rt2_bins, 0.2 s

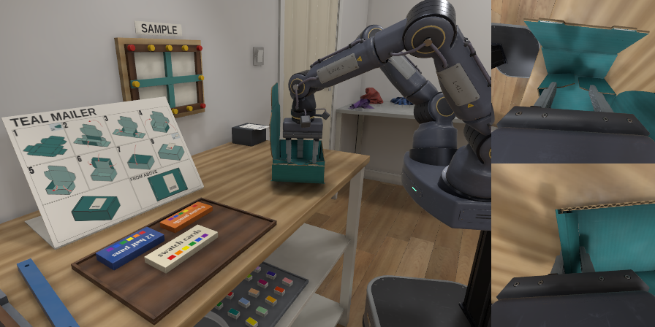R 536 -108 27, 0 1 -100, -1 100 1, 23. L 528 124 80, 0 -11 -99, 100 0 0, 64. Base. Camera 521 1066 380, 18 -93 -32, -98 -18 -2

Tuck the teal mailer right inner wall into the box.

0 128 127 128 129 128 127 255 128 128 128 128 128 128 106 128 128 128
